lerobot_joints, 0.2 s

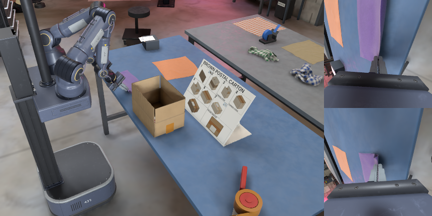R joints -36 72 -12 128 32 -50 89, 410 -54 26, 64 1 -76, -76 -2 -64, 2. L joints -34 74 -28 134 10 -54 -72, 406 145 26, 64 1 -77, -77 -1 -64, 2. Torso joints 589. Base. Camera -181 -1525 1083, 40 68 -61, 87 -50 1
{"right_j1.pos": -36.0, "right_j2.pos": 71.8, "right_j3.pos": -11.6, "right_j4.pos": 127.5, "right_j5.pos": 32.1, "right_j6.pos": -50.5, "right_j7.pos": 88.7, "right_grip.pos": 2, "left_j1.pos": -33.7, "left_j2.pos": 73.5, "left_j3.pos": -28.3, "left_j4.pos": 134.4, "left_j5.pos": 9.8, "left_j6.pos": -54.3, "left_j7.pos": -72.2, "left_grip.pos": 2, "t1.pos": 588.9, "forward.pos": 0.0, "left.pos": 0.0, "turn_left.pos": 0.0}

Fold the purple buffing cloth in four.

{"right_j1.pos": -36.0, "right_j2.pos": 71.8, "right_j3.pos": -11.6, "right_j4.pos": 127.5, "right_j5.pos": 32.1, "right_j6.pos": -50.5, "right_j7.pos": 88.7, "right_grip.pos": 17, "left_j1.pos": -33.7, "left_j2.pos": 73.5, "left_j3.pos": -28.3, "left_j4.pos": 134.4, "left_j5.pos": 9.8, "left_j6.pos": -54.3, "left_j7.pos": -72.2, "left_grip.pos": 17, "t1.pos": 588.9, "forward.pos": 0.0, "left.pos": 0.0, "turn_left.pos": 0.0}
